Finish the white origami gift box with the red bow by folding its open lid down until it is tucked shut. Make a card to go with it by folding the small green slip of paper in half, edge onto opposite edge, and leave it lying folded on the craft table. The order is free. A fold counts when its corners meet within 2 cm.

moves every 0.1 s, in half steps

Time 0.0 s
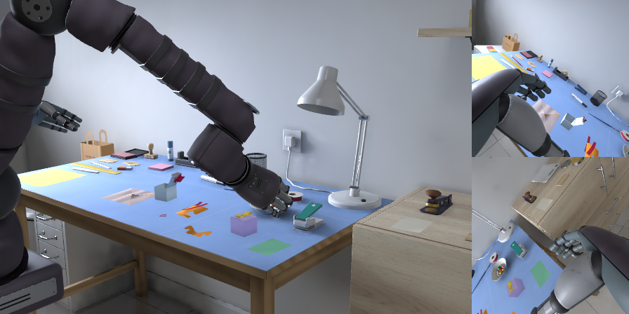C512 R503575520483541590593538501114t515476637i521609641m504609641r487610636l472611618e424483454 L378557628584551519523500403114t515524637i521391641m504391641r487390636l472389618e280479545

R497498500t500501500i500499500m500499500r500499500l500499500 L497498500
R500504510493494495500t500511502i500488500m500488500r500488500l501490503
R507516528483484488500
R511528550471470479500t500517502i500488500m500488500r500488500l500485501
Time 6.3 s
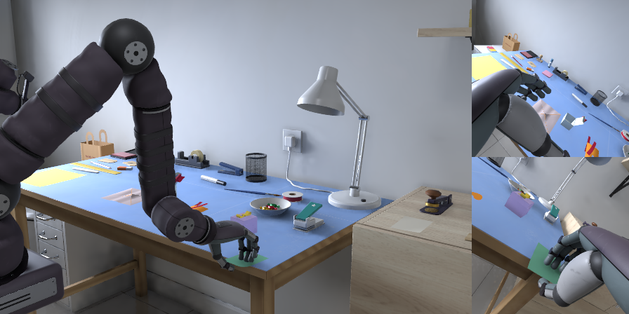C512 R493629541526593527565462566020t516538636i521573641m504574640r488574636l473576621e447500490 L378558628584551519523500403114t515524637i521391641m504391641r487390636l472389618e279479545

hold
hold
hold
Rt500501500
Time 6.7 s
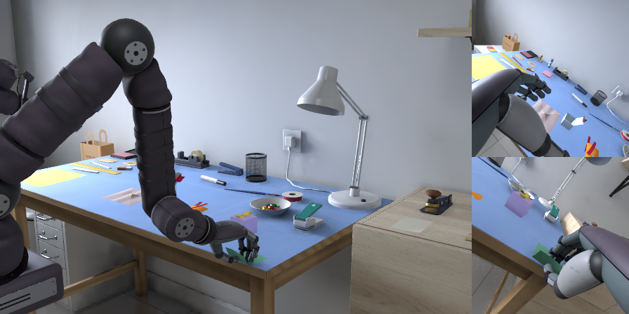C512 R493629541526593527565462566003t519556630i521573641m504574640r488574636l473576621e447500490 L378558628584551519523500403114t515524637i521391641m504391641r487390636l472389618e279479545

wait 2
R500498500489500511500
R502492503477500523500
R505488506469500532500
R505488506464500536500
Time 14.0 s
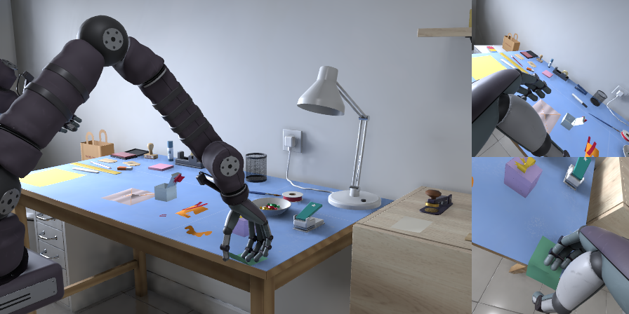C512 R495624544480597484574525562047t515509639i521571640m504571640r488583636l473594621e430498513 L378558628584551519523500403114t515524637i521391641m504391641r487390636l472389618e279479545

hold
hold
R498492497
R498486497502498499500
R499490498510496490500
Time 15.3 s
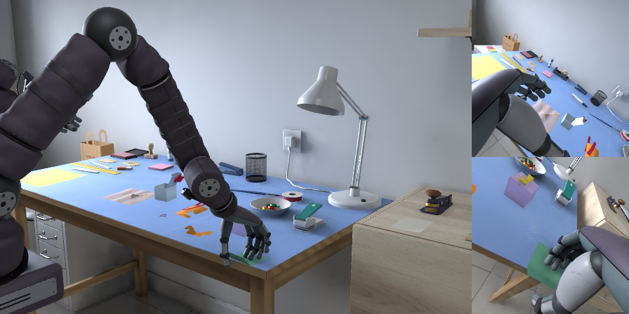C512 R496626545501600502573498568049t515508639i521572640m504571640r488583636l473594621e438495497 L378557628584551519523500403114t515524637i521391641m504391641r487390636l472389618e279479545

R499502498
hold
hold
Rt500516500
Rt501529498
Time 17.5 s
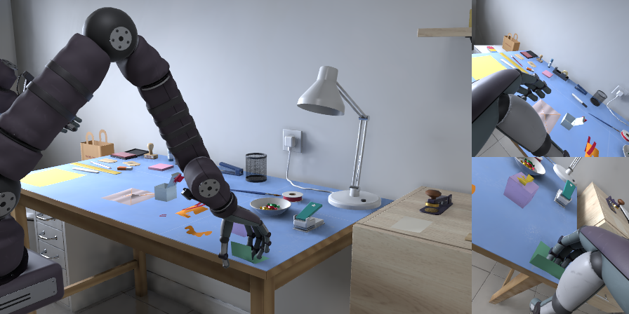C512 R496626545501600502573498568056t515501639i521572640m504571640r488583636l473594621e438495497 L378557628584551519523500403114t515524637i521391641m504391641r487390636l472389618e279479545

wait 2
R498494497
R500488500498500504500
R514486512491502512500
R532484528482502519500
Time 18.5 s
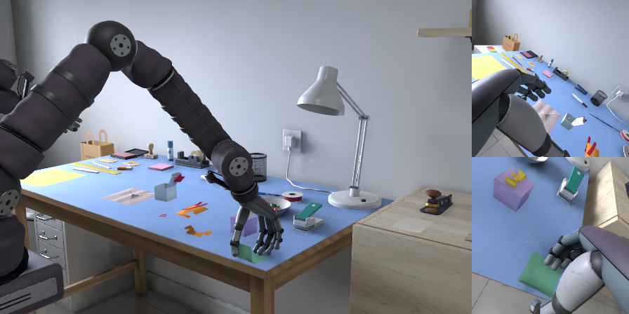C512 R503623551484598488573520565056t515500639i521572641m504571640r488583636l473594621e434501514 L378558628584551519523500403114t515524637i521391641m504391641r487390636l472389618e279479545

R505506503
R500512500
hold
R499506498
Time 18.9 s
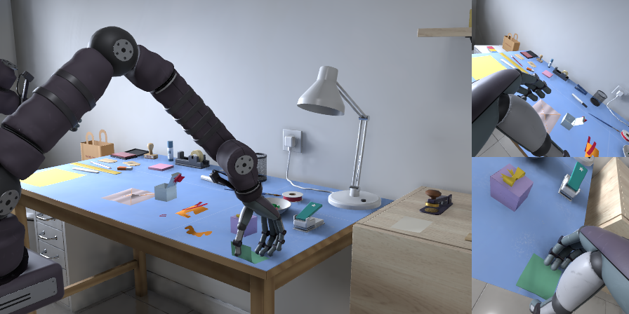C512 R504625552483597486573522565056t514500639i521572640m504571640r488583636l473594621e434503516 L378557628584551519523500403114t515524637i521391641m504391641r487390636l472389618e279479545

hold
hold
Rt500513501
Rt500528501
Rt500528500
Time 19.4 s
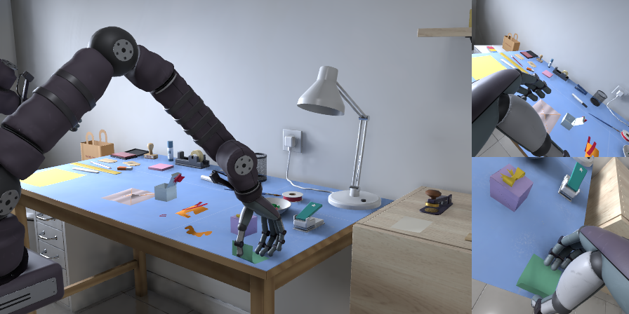C512 R504625552483598486573522565044t514512640i521571640m504571640r488583636l473594621e434503515 L378558628584551519523500403114t515524637i521391641m504391641r487390636l472389618e279479545

Rt501527498
Rt502518497
Rt502512498
hold
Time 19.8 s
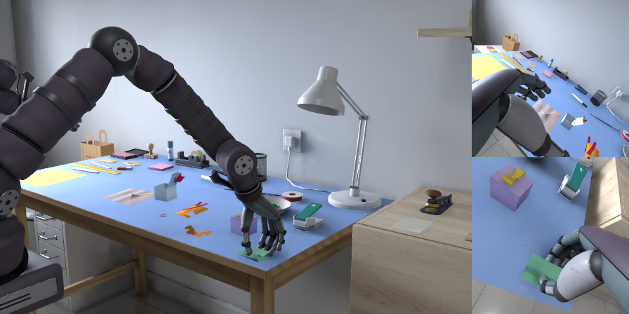C512 R504625552483598486573522565017t516539638i521571640m504571640r488583636l473594621e434503515 L378558628584551519523500403114t515524637i521391641m504391641r487390636l472389618e279479545

hold
hold
hold
Rt499481502
Rt500474503
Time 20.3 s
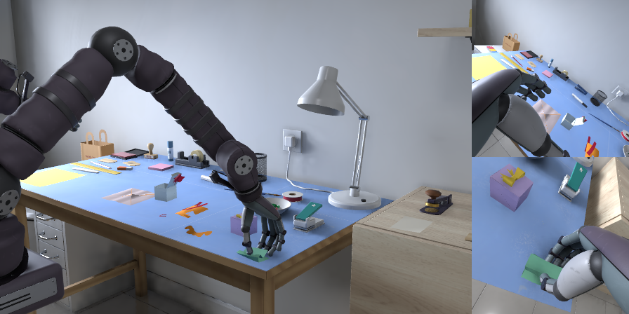C512 R504625552483598486573522565018t516538638i521571640m504571640r488583636l473594621e434503515 L378558628584551519523500403114t515524637i521391641m504391641r487390636l472389618e279479545

Rt500471502
Rt500475500
Rt499482499
Rt499487499
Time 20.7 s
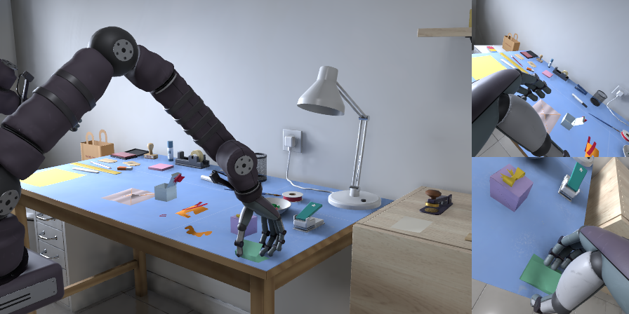C512 R504625552483598486573522565052t516504640i521571640m504571640r488583636l473594621e434503515 L378558628584551519523500403114t515524637i521391641m504391641r487390636l472389618e279479545

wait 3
Rt500499500
hold
hold
R503502500
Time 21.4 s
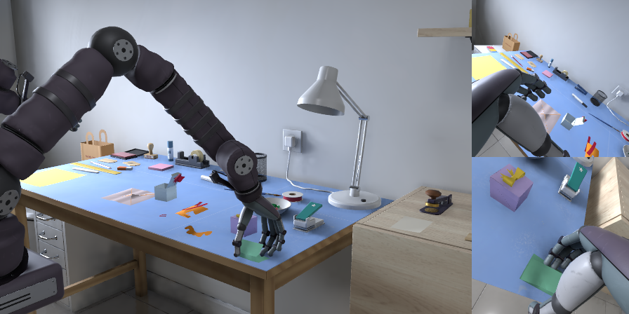C512 R504625552483598486573522565059t515497640i521571640m504571640r488583636l473594621e434503515 L378557628584551519523500403114t515524637i521391641m504391641r487390636l472389618e279479545

R508502507
R514502512
R520502515
R515502513
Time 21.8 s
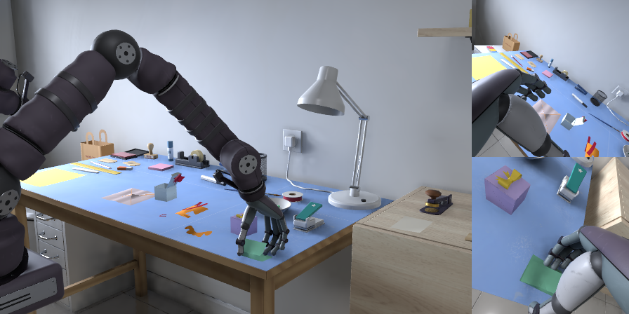C512 R506625554483598486573522565058t515497640i521570640m504571640r488583636l473594621e435505517 L378558628584551519523500403114t515524637i521391641m504391641r487390636l472389618e279479545

R510500510
R505490506
R504476505
R503452513508500501500 L499498498
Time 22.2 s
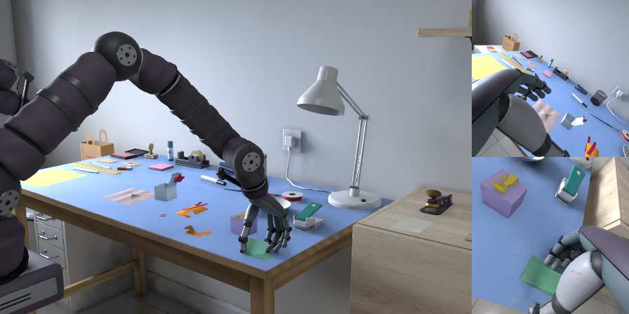C512 R508623555483597486573522565059t515497640i521572641m504571640r488583636l473594621e436505517 L378558628584551519523500403114t515524637i521391641m504391641r487390636l472389618e279479545

R500430520517500499500
R495418514524500499500
R489420499524502499500
R473438475520502497500
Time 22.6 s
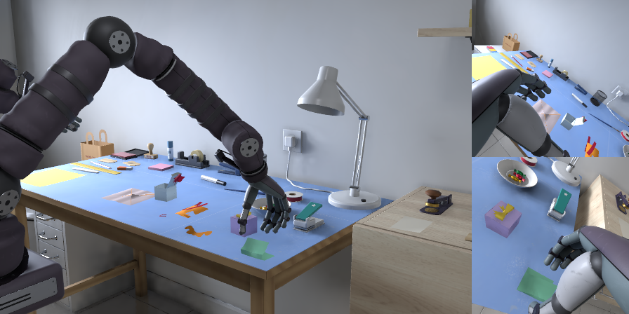C512 R507611558483599498573514567059t515497640i521572641m504571640r488583636l473594621e435498509 L378557628584551519523500403114t515524637i521391641m504391641r487390636l472389618e279479545

R454464457515502496500
R438492444509500495500
R432516442
R445542452
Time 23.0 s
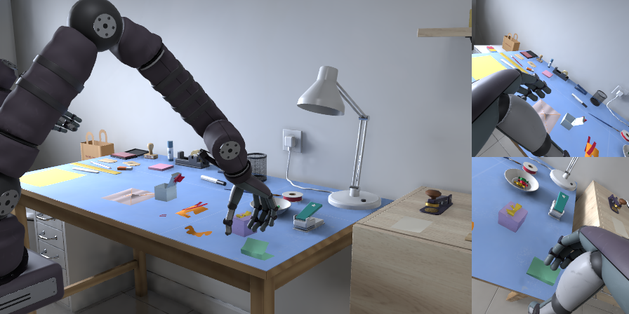C512 R498610550486599504574508567059t515497639i521572641m504571640r488583636l473594621e431490497 L378557628584551519523500403114t515524637i521391641m504391641r487390636l472389618e279479545

R463558468
R482550484
hold
hold
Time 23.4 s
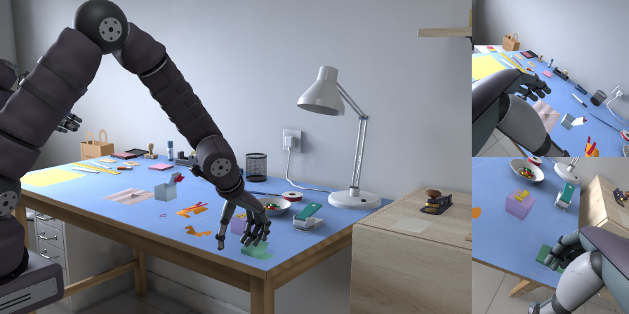C512 R494617547486599503574508567059t515497639i521572641m504571640r488583636l473594621e434491495 L378557628584551519523500403114t515524637i521391641m504391641r487390636l472389618e279479545

R498500497
hold
hold
Rm500493502r500490500
Rm500486494
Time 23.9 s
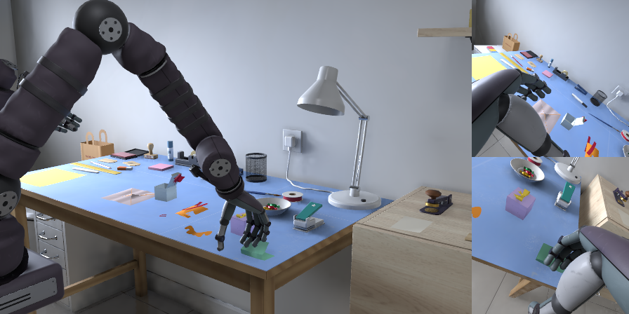C512 R494617547486599503574509567058t515497639i521572641m504568641r488578636l473594621e434491495 L378557628584551519523500403114t515524637i521391641m504391641r487390636l472389618e279479545

Rm500486494
Rm500486493
Rm500487492
Rm501487492
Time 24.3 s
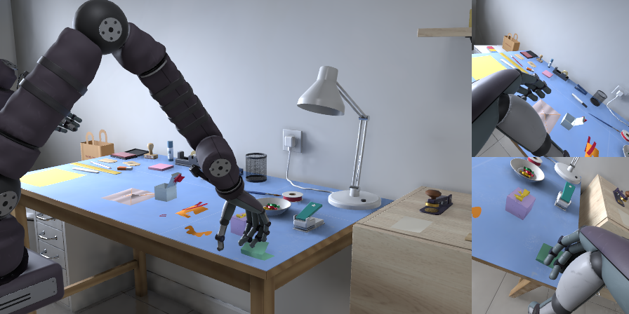C512 R494617547486599503574509567048t515497639i521572641m504548631r488573636l473594621e434491495 L378557628584551519523500403114t515524637i521391641m504391641r487390636l472389618e279479545

Rm501488491
Rm501489491
Rm500490491
Rm500491492
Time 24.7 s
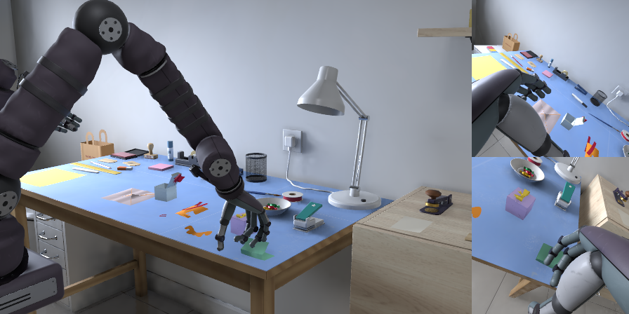C512 R494617547486599503574509567041t515497639i521572641m505535619r488573636l473594621e434491495 L378557628584551519523500403114t515524637i521391641m504391641r487390636l472389618e279479545

Rm500494495
hold
hold
R505508503
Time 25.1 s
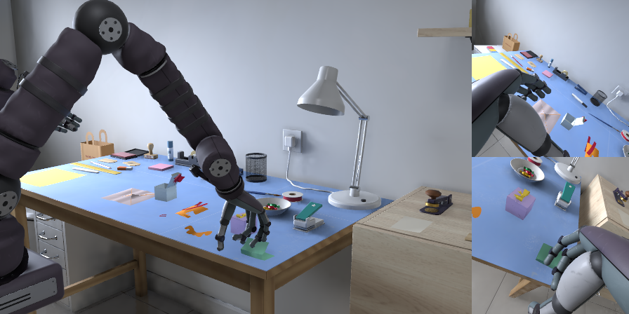C512 R494617547486599503574509567039t515497639i521572641m505530616r488573636l473594621e434491495 L378557628584551519523500403114t515524637i521391641m504391641r487390636l472389618e279479545

R512516509
R517522512
R517520512
R514518512
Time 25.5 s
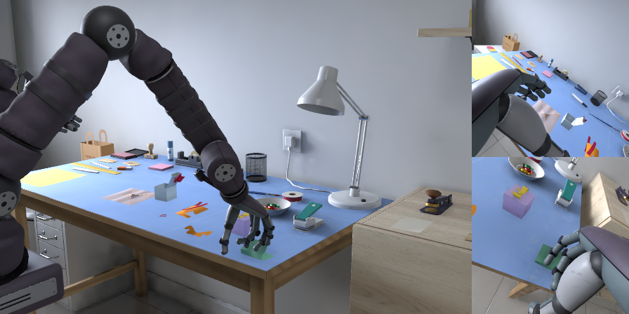C512 R497621549485599503574509567039t515497639i521572641m505530616r488573636l473594621e437494497 L378557628584551519523500403114t515524637i521391641m504391641r487390636l472389618e279479545

R511516511
R512514509
R509514508
R508512507
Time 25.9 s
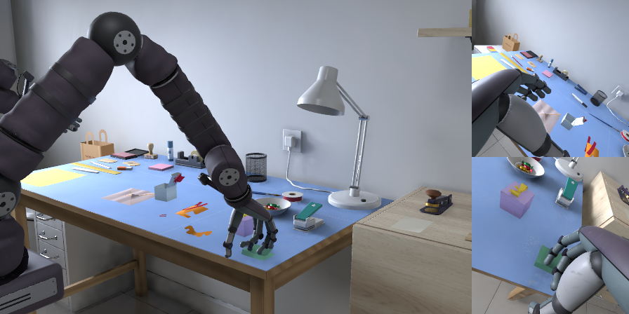C512 R499623550485599503574509567039t515497639i521572641m505530616r488573636l473594621e439497499 L378557628584551519523500403114t515524637i521391641m504391641r487390636l472389618e279479545

R507514505
R504514502
R501512502
R500508500
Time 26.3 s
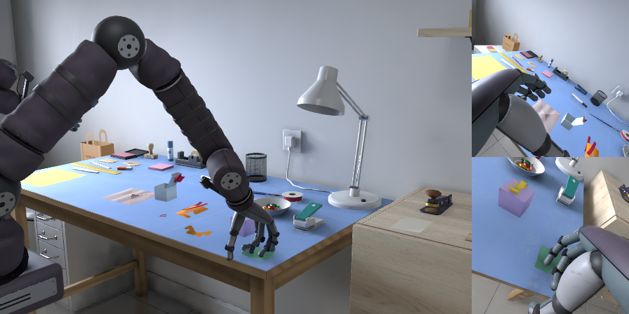C512 R500626551486599503574509567039t515497639i521572640m505530616r488573636l473594621e441499500 L378557628584551519523500403114t515524637i521391641m504391641r487390636l472389618e279479545

R500504500
R499494498
R499484498
R496468495
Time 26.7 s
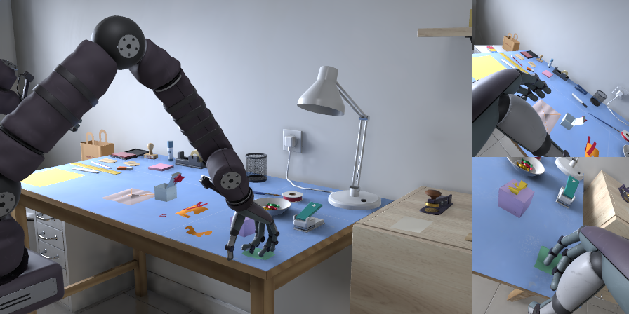C512 R500625551486599503574508567039t515497639i521572641m505530616r488573636l473594621e441499500 L378558628584551519523500403114t515524637i521391641m504391641r487390636l472389618e279479545

R495458497
R495464497
hold
hold
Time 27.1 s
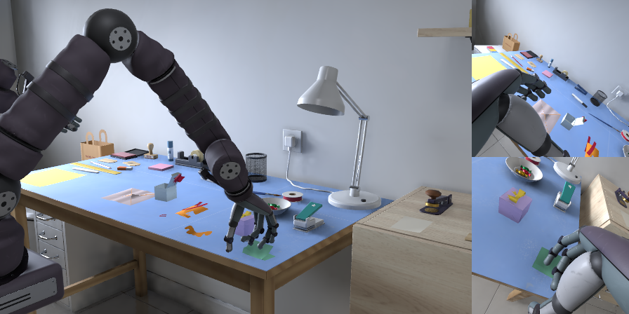C512 R499620551486599503574508567039t515497639i521572641m505530616r488573636l473594621e438495499 L378557628584551519523500403114t515524637i521391641m504391641r487390636l472389618e279479545

hold
hold
R497466500t500499500i500515500m499541523r500512500l500497500
R493436501t500488500i500527500m499562525r500524500l500508500
R477418503507504492500t500479498i500531500m499565520r500535500l500515499
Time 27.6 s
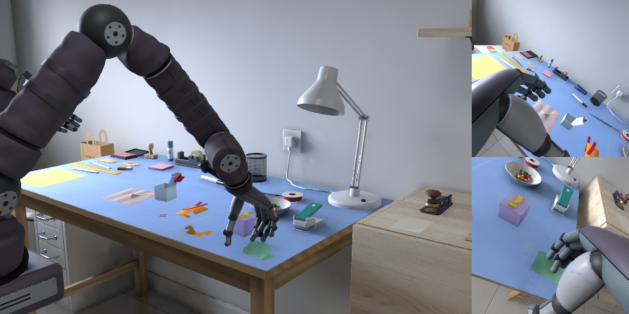C512 R499614551486599504574508567079t515490640i521592641m504577640r488590637l472599621e435493498 L378557628584551519523500403114t515524637i521391641m504391641r487390636l472389618e279479545

R457424503512508486500i500522500m500537505
R438438508518512478500i500512499m500523499
R426450509522512476500l500503499
R420460512523514474500e446460453
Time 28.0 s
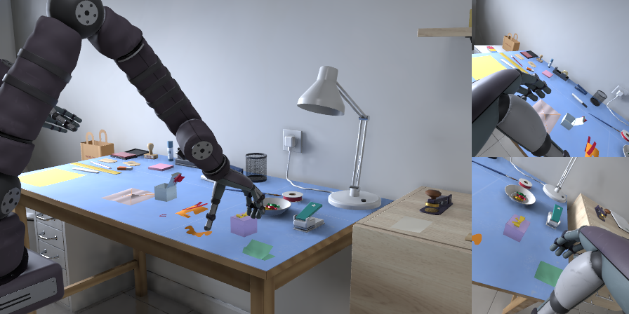C512 R490604553498599514578492562114t515476637i521609640m504609641r488610636l472610619e424484493 L378557628584551519523500403114t515524637i521391641m504391641r487390636l472389618e279479545

R422464510523514474500e457468452
R428470508520512477500e467476457
R437474506518510481500
R458482505513506487500
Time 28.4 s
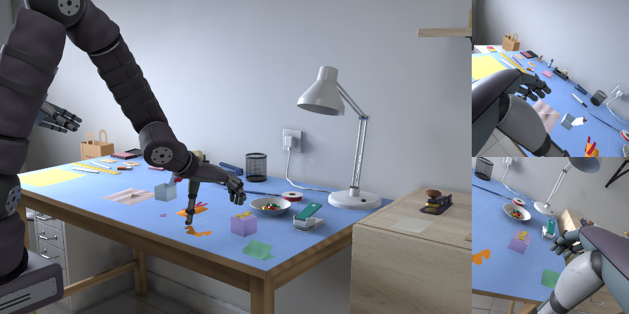C512 R479599555512596526580475555114t515476637i521609640m504610640r488610636l472611618e418480485 L378558628584551519523500403114t515524637i521391641m504391641r487390636l472389618e280479545

R478490502
hold
R497498500500500500500
hold
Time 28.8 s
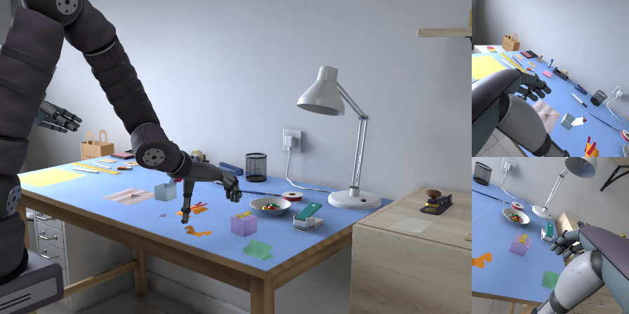C512 R477598556514595527580473554114t515476637i521609640m504610640r488610636l472611618e417479484 L378557628584551519523500403114t515524637i521391641m504391641r487390636l472389618e279479545

R499498498
hold
Rt499511503i500488502m500484501r500487501l499500500
Rt499513503i501484503r498484502
Rt499513502i501484502m499487501r498484502
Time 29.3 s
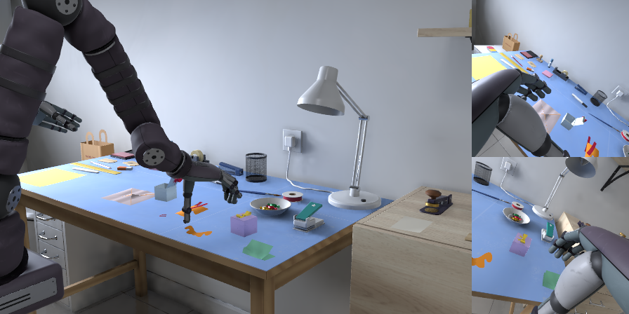C512 R477598556514595527580473554099t514484640i521599642m504597641r487599637l471611618e417479484 L378557628584551519523500403114t515524637i521391641m504391641r487390636l472389618e279479545

Rt500508501i501484501m499484499r499484500l500499500
Rt501506500i500484500m499485498r501484499
Rt501506499i499484499m500485497r501485499l500499500
Ri499489498m500485496r501488499l500497501
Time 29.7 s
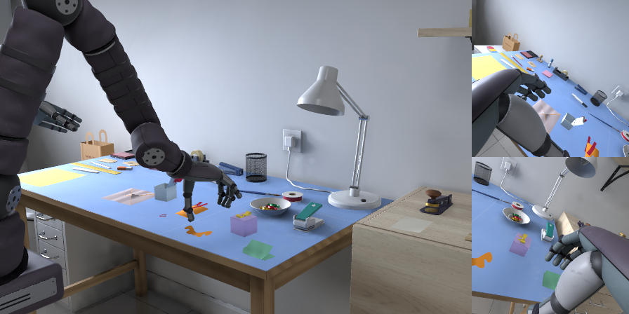C512 R477598556514595527580473554070t515494640i521579643m503580639r487580637l471610618e417479484 L378557628584551519523500403114t515524637i521391641m504391641r487390636l472389618e279479545

Rt500503499i500493498m501486496r501493499l501496501
Rm501486495l501496501
Rm501487494l501496501
Ri500499500m500487494l500496501
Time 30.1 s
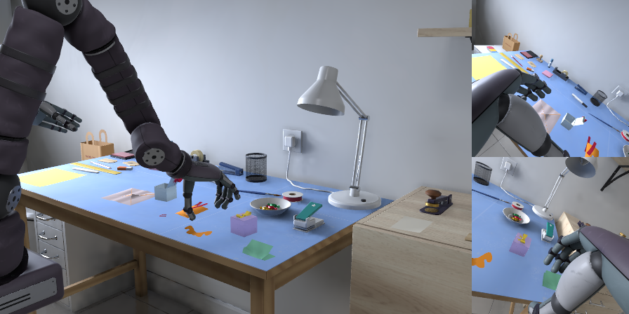C512 R477598556514595527580473554055t515497639i521573641m504562633r488573636l472605619e417479484 L378557628584551519523500403114t515524637i521391641m504391641r487390636l472389618e279479545

Rm500488493l500495501
Rm500489494l500496501
Rm501490494l500496500
R502500499498500501500m501490496l500496500
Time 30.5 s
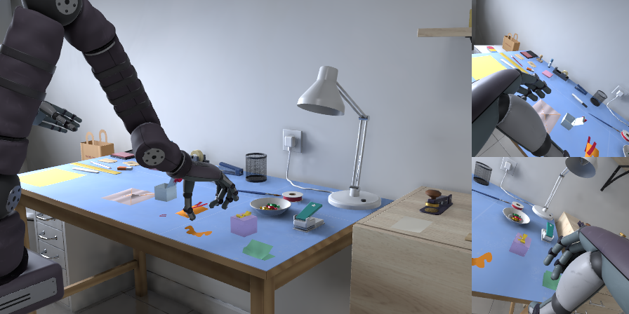C512 R477598556514595527580473554047t515497639i521572641m504547625r488573636l472599621e417479484 L378557628584551519523500403114t515524637i521391641m504391641r487390636l472389618e279479545

R522504498495498507500m501491496l500496500
R545510496487494513500m500491496
R571516493480490520500m500491495
R586518494477486526500m499492495
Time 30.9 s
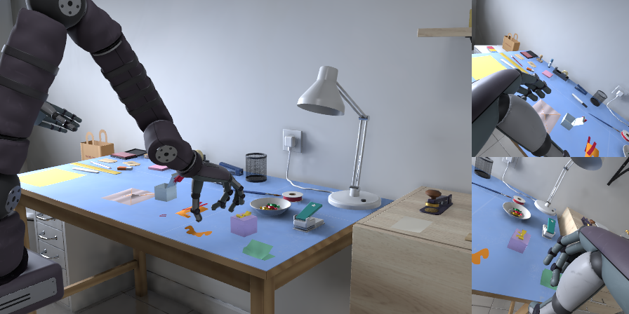C512 R483600555508597522580481557041t515497639i522572641m505535620r488573636l472595621e418481487 L378557628584551519523500403114t515524637i521391641m504391641r487390636l472389618e279479545

R595520492475484530500m501494496
R595524492475484530500
R582538494478488524500
R566554500484492518500
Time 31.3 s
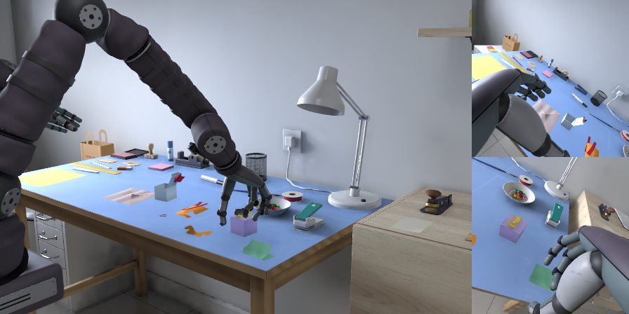C512 R498604554490599508576502565038t515497639i521572641m506530616r488573636l472595621e426488498 L378558628584551519523500403114t515524637i521391641m504391641r487390636l472389618e279479545

R544562504490496510500
R526562507
R511544504
hold
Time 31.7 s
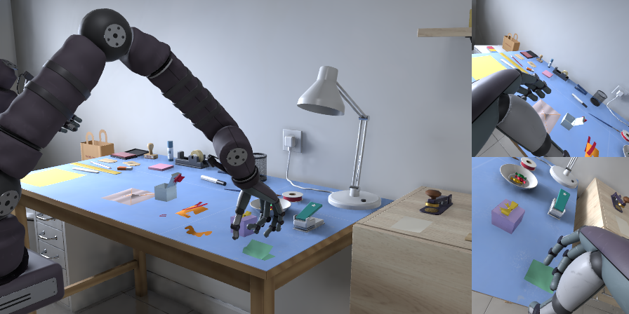C512 R503614554485599503574509566038t515497639i521572641m506529616r488573636l472595621e434496504 L378557628584551519523500403114t515524637i521391641m504391641r487390636l472389618e279479545

R500506500502500499500
hold
hold
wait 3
R500496500
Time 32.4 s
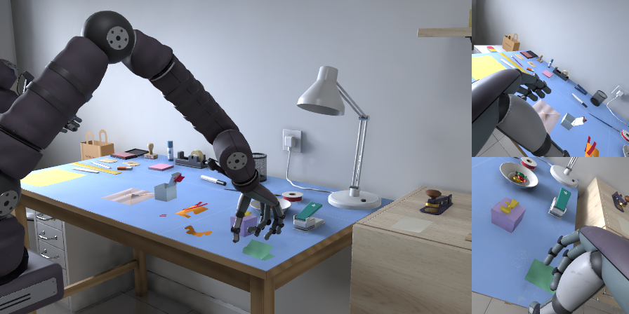C512 R503615554486599503574509567038t515497639i521572641m506529616r488573636l472595621e435496504 L378557628584551519523500403114t515524637i521391641m504391641r487390636l472389618e279479545

hold
hold
hold
R499516498
R499532498
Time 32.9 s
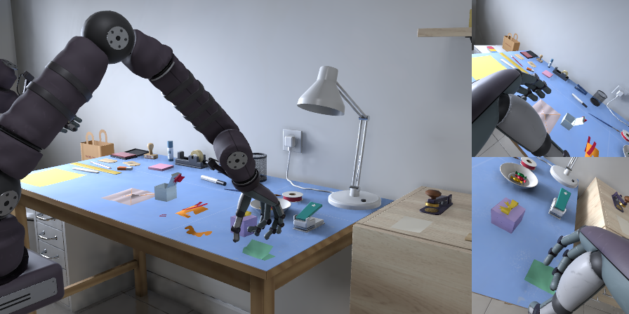C512 R504615555486599503574509567038t515497639i521572641m506529616r488573636l472595621e435496504 L378557628584551519523500403114t515524637i521391641m504391641r487390636l472389618e279479545

R499544498
R499544498
R499536498
R499528498
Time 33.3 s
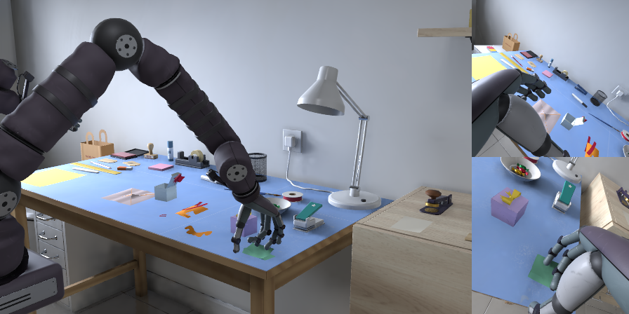C512 R504623555486599503574509567038t515497639i521572641m506529616r488573636l472595621e439500505 L378558628584551519523500403114t515524637i521391641m504391641r487390636l472389618e279479545

R499520498
R496514498
R492508493500502500500
R488502491500506500500
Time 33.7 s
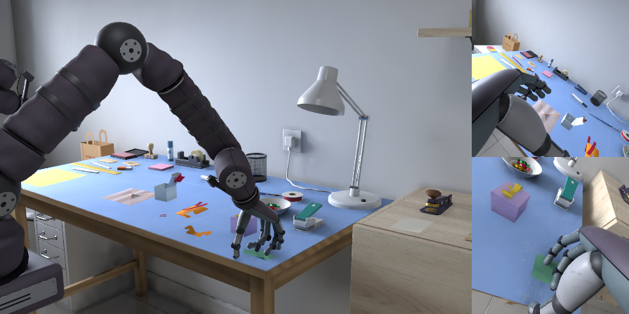C512 R503626554486599503574509566038t515497639i521572641m506529616r488573636l472595621e441501505 L378557628584551519523500403114t515524637i521391641m504391641r487390636l472389618e279479545

R484500490500508500500
R484500490500508500500
R488500491500506500500
R494500495
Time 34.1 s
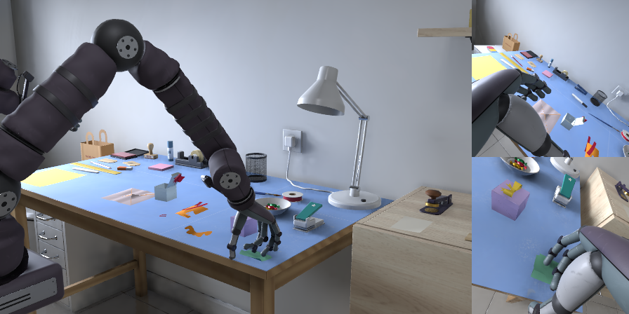C512 R501626553486599504577508563038t515497639i521572641m506529616r488573636l472595621e439500505 L378557628584551519523500403114t515524637i521391641m504391641r487390636l472389618e279479545

hold
hold
Rt500508500
Rt499520502
Rt499523501
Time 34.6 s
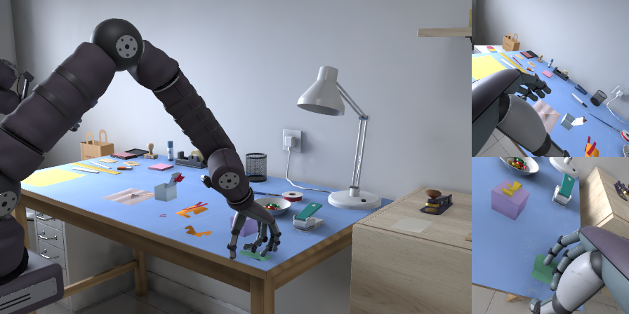C512 R501626553486599504577508563031t515505640i521572641m506529616r488573636l472595621e439500505 L378557628584551519523500403114t515524637i521391641m504391641r487390636l472389618e279479545

Rt500521500
Rt501513499
Rt501507499
hold
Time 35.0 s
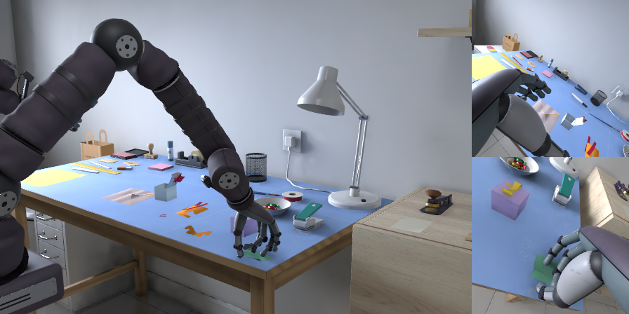C512 R501626553486599504577508563010t515526640i521572641m506529616r488573636l472595621e439500505 L378557628584551519523500403114t515524637i521391641m504391641r487390636l472389618e279479545

hold
hold
R495506497508502491500
R493508495515504483500
R492506493515504483500
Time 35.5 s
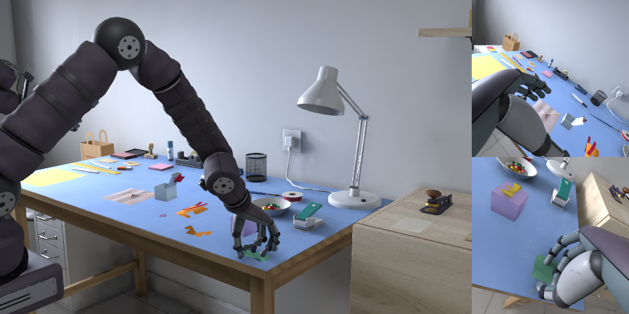C512 R501626553492599509578501562008t515527640i521571640m506529616r488573636l472595621e441499501 L378557628584551519523500403114t515524637i521391641m504391641r487390636l472389618e279479545

hold
Rt499499500
hold
Rt498499501
Rt498499501
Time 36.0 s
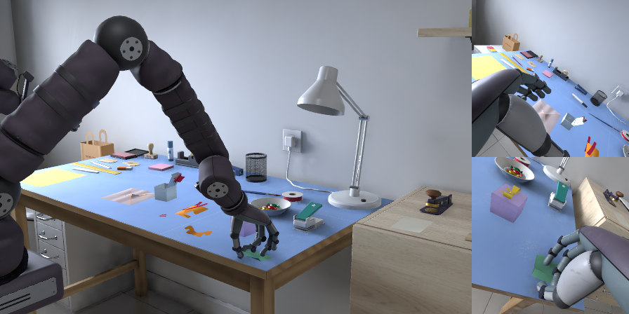C512 R501626553494599511579497562008t515527639i521572641m506530616r488573636l472595621e443499496 L378558628584551519523500403114t515524637i521391641m504391641r487390636l472389618e280479545

R499504498497498502500t498500500
R502504499495498506500
R502502499493498508500
R502500499t499501500
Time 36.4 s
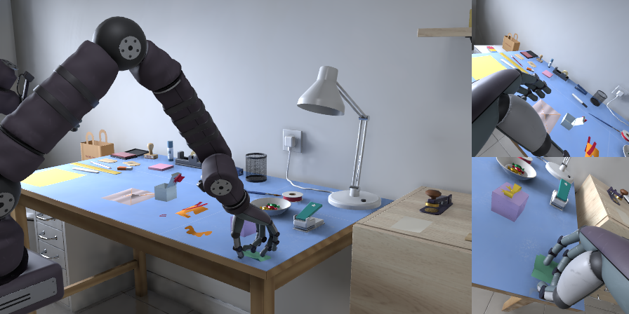C512 R501626553491599509578501562008t514527639i521571640m506530616r488573636l472595621e442499499 L378558628584551519523500403114t515524637i521391641m504391641r487390636l472389618e279479545

R499500498497500502500t499501499
R499500498t500501500
Rt500500501
hold
Ri500491500r500492500
